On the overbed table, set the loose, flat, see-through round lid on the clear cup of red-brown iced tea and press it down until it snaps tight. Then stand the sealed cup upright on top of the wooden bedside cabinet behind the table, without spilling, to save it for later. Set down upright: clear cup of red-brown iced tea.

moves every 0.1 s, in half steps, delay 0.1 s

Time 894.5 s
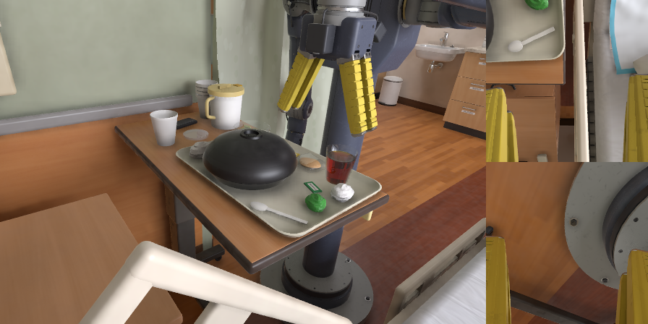C527 R547746578491599492587504451110e565603597 L532541373500600500567500426110e617496376

hold
L488500508
L468502520500502500500
L442504536500508500500
L417506550502514499500
L399506561504526501500
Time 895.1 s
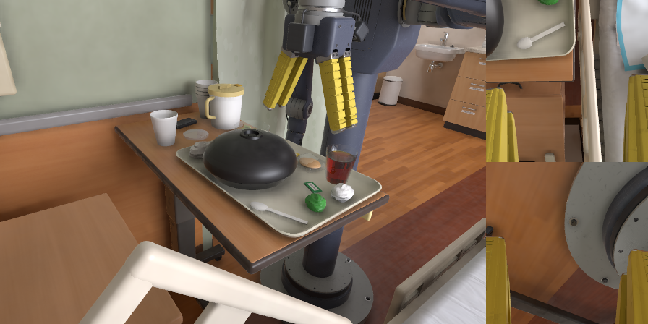C527 R547746578491599492587504451110e565603597 L524542378500600500565500424110e611496377

L387506569507538502500e389520535
L387506571507546504500e387528542
L386508573507552504500e386528551
L389506577508554506500e390524558
L390506578506554507500e392524563
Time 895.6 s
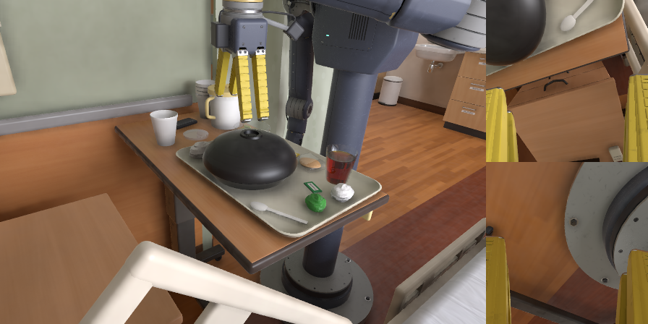C527 R547746578491599492587504451110e565603597 L495543396500600507532507406110e583500387

L395506583507554508500e396522570
L399508588507554508500e402522577
L405508595507554508500e407520580
L411508601507554510500
L422510609507554510500
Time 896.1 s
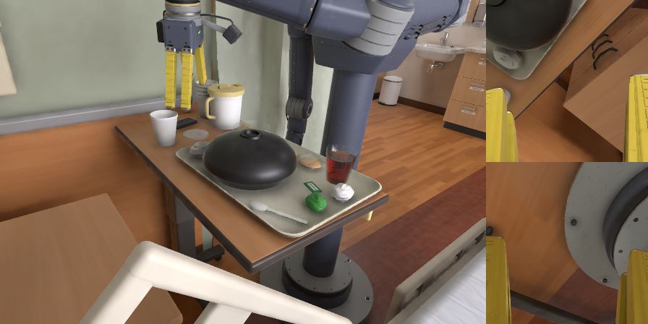C527 R547746578491599492587504451110e565603597 L469545418499599514484514402110e556505405

L432510614506554513500
L446508622506554513500
L458508627506552513500
L474508631508552512500
L489508633508552514500e477540549
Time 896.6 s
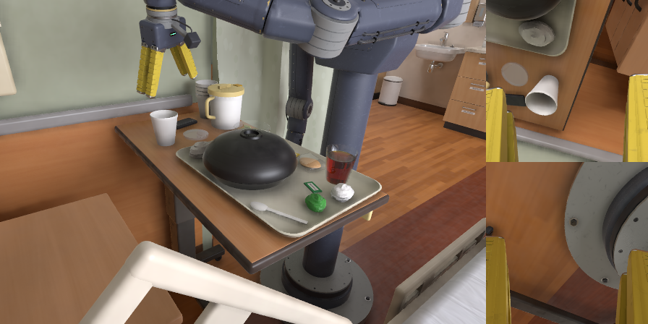C527 R547746578491599492587504451110e565603597 L454548449498598521440516422110e540509425

L506508634507552517500e485546540
L515508635507552517500e489548539
L518510632506552515500e488544543
L518514632508552514500e486548552
L517532626508550514500
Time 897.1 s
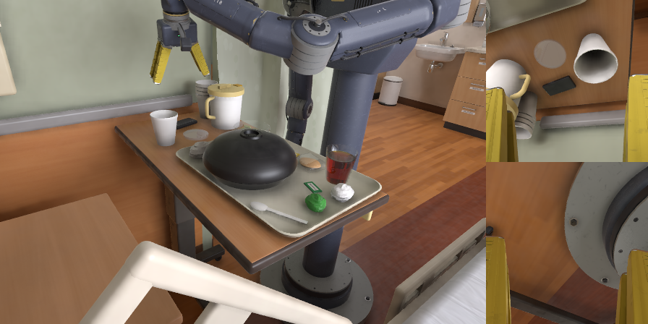C527 R547746578491599492587504451110e565603597 L456550483497596528409509459110e535520436

L515556614506544515500
L512580590505534511500
L509590558504520507500
L506586527504510505500e518572534
L503568510e518556524
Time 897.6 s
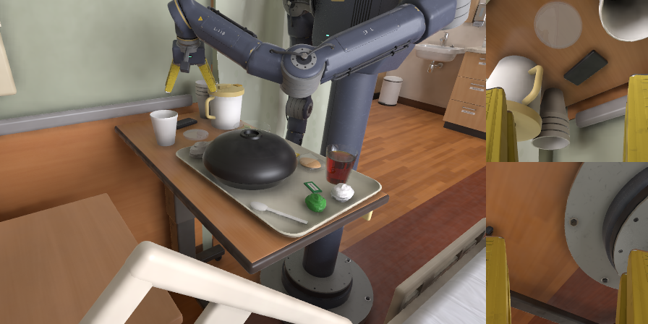C527 R547746578491599492587504451110e565603597 L459567506497594533401501488110e535537450

L501542502
hold
L500504500
hold
L500500500500500500486
L502508499
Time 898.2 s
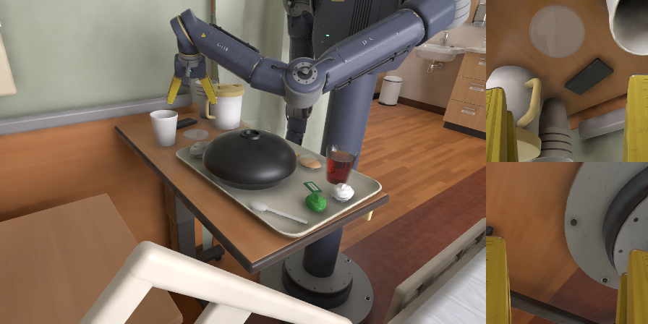C527 R547746578491599492587504451110e565603597 L460574507496594534401500489110e537545454

L509520502
L511536501
L511548503
L507562502
L502570501
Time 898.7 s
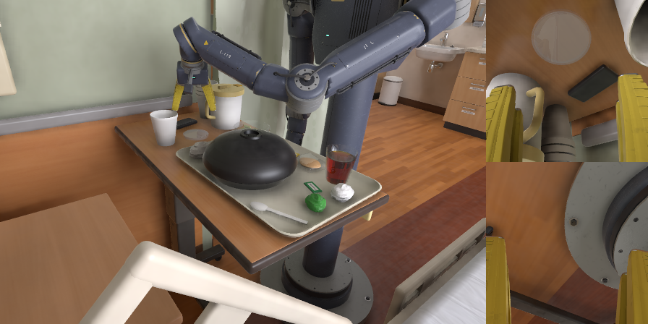C527 R547746578491599492587504451110e565603597 L461581507496594534401500489096e540549454

L500572500
L500566500e515534523
L500554500e514528521
L500540500
L502524499498500501500
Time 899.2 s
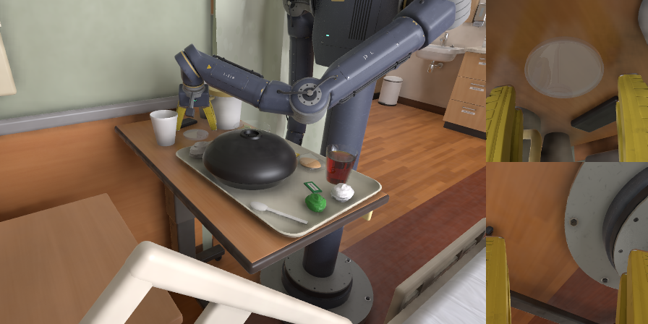C527 R547746578491599492587504451110e565603597 L462598507497594534401500489096e544558459

hold
L500502500
L500500500500500500481
hold
hold
hold
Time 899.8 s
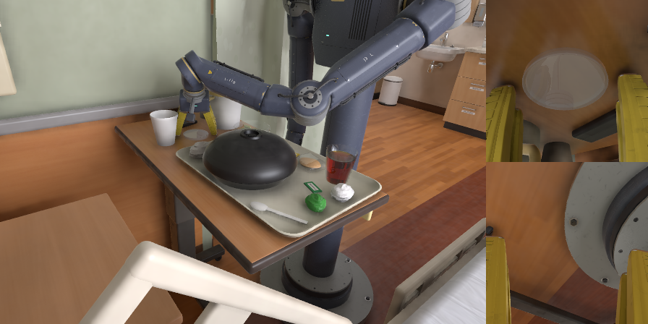C527 R547746578491599492587504451110e565603597 L462601507496594534401500489096e545559460

hold
hold
hold
hold
L498484501
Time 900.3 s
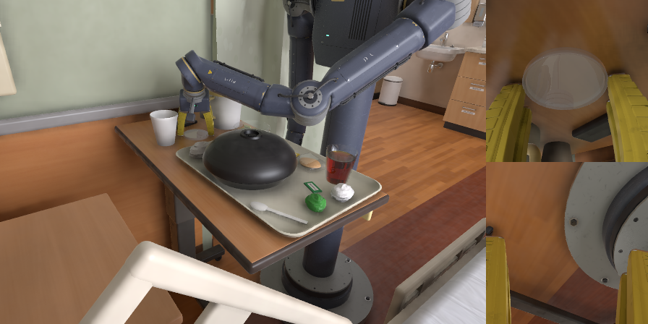C527 R547746578491599492587504451110e565603597 L462601507496594534401500489080e545559460

L498462501
L498434501
L500414500
L500392500
L503378497
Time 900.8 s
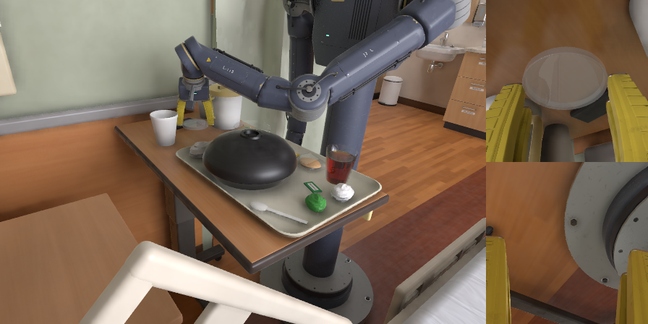C527 R547746578491599492587504451110e565603597 L462589507496594534401500489080e542554456

L517376487502494499500e481434451
L534384475502488499500e497440432
L560410455502482499500e521458408
L582438440499480498500e543472391
L599470427501476498500e564492385
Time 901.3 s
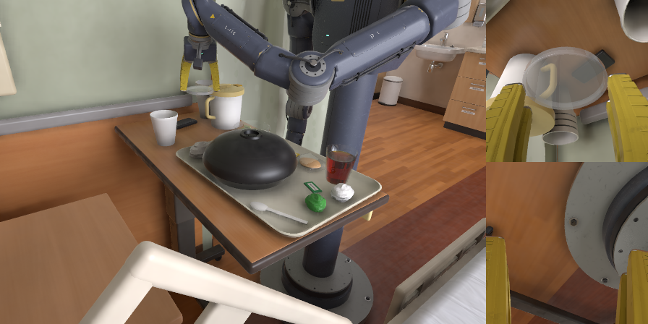C527 R547746578491599492587504451110e565603597 L468560503493594533402499482080e540539441

L603490426501476498500e578502389
L605500423501476498500e588508395
L606502423501476498500e592506402
L606504423501476498500e599502406
L606504423501476498500e604498413
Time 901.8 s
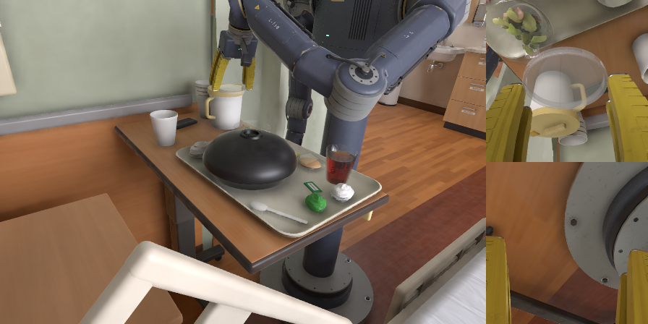C527 R547746578491599492587504451110e565603597 L494556484485594531408498461080e560539414

L606504423501476496500e609496418
L606502423501476496500e615494424
L604502421501476498500e622494433
L606502423499474498500e630492439
L606504423499474498500e636490445
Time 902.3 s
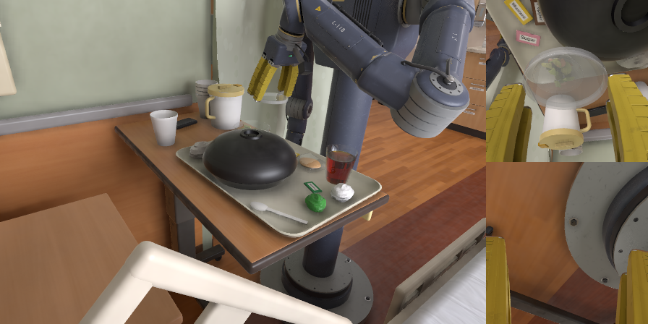C527 R547746578491599492587504451110e565603597 L521556465479594528419499442080e588539394

L606504423499476498500e643488454
L605506423501476498500e652488465
L605508423501478498500e658488476
L593516433499482498500e647494490
L579526443499488498500e628500504
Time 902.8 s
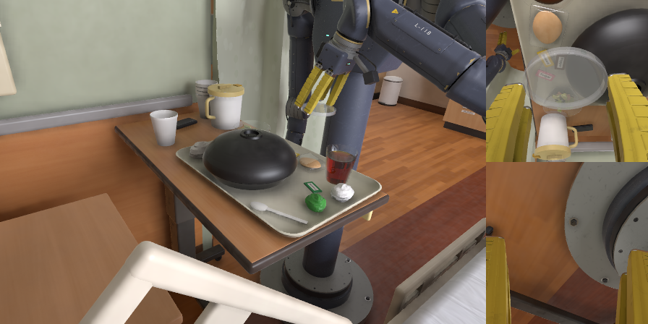C527 R547746578491599492587504451110e565603597 L548557445474594523433500426080e626536383

L551534462
L529536477
L512524492
L505510496
hold
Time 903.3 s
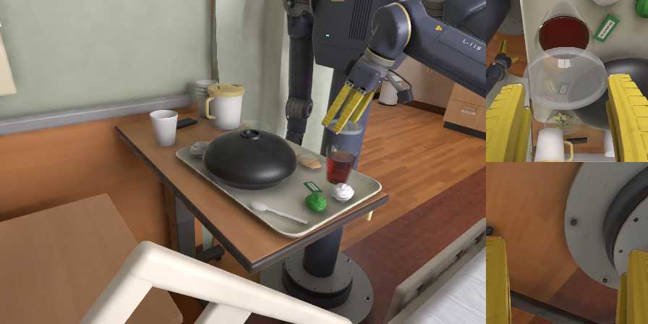C527 R547746578491599492587504451110e565603597 L560564437473594522437500422080e647539386

hold
L502518499
L503538497
L505554494
L503554495e524540524
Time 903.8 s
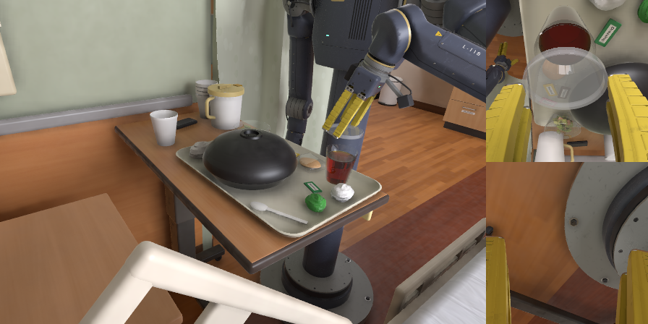C527 R547746578491599492587504451110e565603597 L561568436474594522437500422080e649541387

L501544498e517536522
L502530499
L501522498
L499520498
L500514500
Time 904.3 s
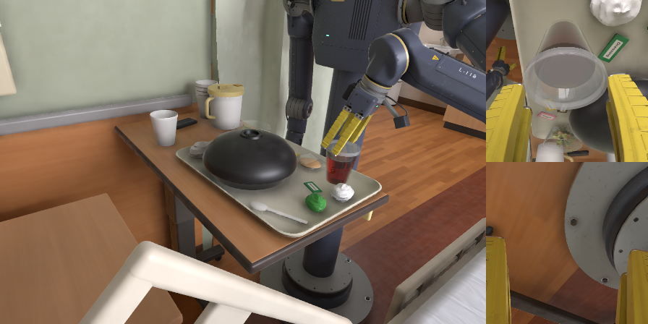C527 R547746578491599492587504451110e565603597 L561578435474594522437500422080e653548391

hold
hold
hold
L500504500500500500513
hold
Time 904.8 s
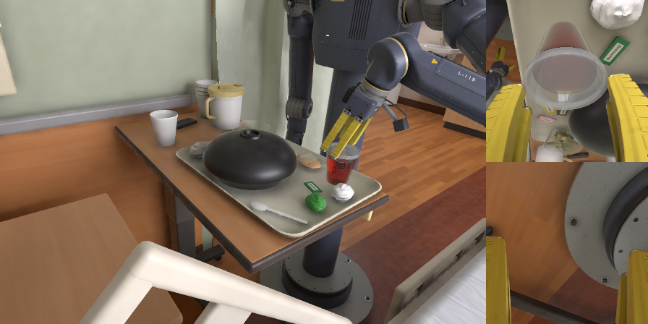C527 R547746578491599492587504451110e565603597 L561579435473594521437500422080e653549392

hold
hold
hold
hold
L500496500
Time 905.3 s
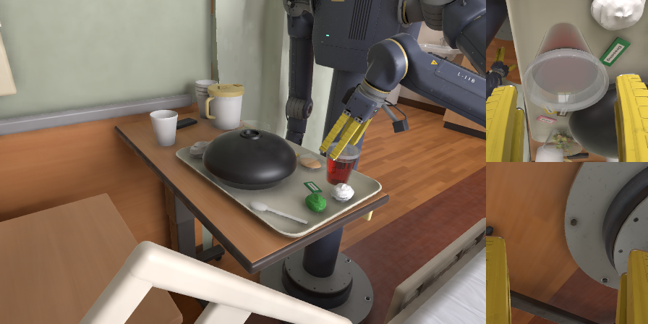C527 R547746578491599492587504451110e565603597 L561579435473594521437500422094e653549392

L502480499
L502466499
L501470498
hold
hold
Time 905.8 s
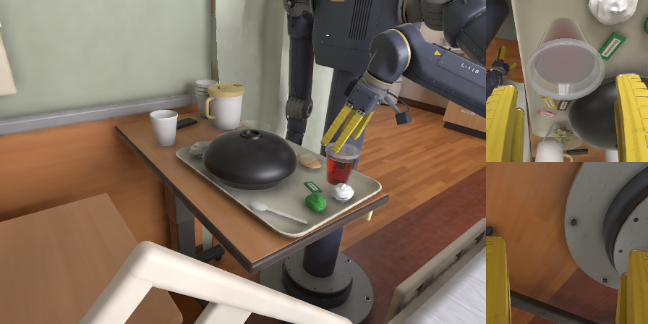C527 R547746578491599492587504451110e565603597 L561575435473594521437500422094e652545390

L501502502500500500460
L499500502500500500460
L500500500500500500460
hold
hold
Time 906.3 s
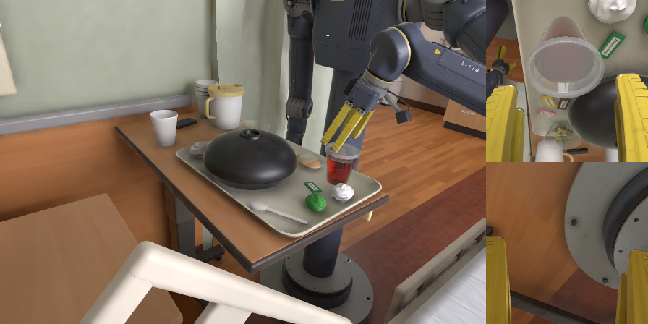C527 R547746578491599492587504451110e565603597 L561574435473594521437500422094e652545390

L500500500500500500460
L500500500500500500460
L500500500500500500462
hold
hold
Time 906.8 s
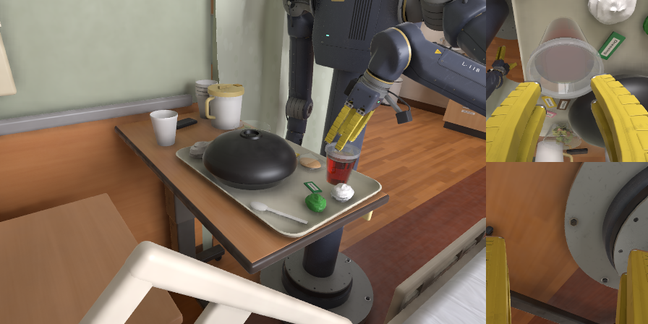C527 R547746578491599492587504451110e565603597 L561574435473594521437500422045e652545390

hold
hold
hold
L500510500
L500518500
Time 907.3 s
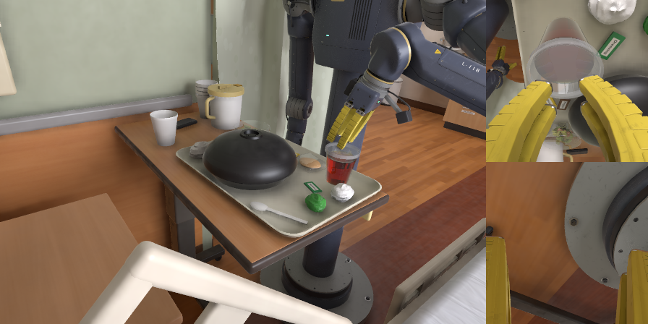C527 R547746578491599492587504451110e565603597 L561574435473594521437500422027e652545390

L499522502
L498520501
L499524502e504522513
L499532502
L497534503
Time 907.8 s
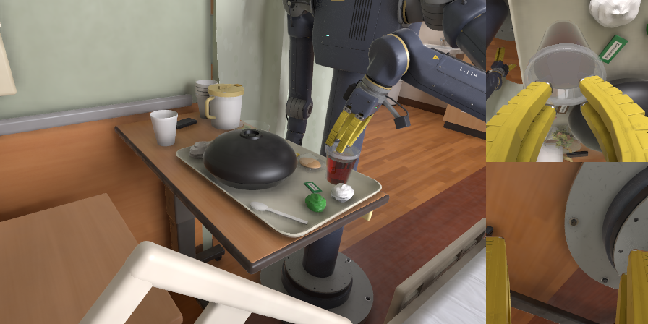C527 R547746578491599492587504451110e565603597 L561577435473594521437499422027e653548391

L497534503
L496534501
hold
hold
hold
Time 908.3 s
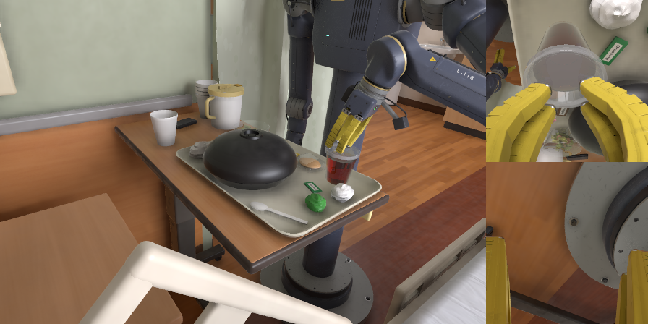C527 R547746578491599492587504451110e565603597 L561578435474594520437499422027e652548391

L500514500502500501540
L500496500502500501540
L500484500502500501540
L500474500502500501540
L501476502493502496540
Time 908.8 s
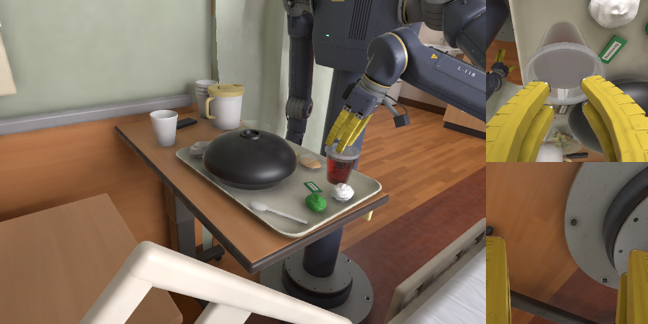C527 R547746578491599492587504451110e565603597 L561577435474594520437500422037e652547390

L501486504483506491540
L497496505474508483540
L499498504466510477540e396460472
L499498502462512472536e377446474
L499498502462512470500
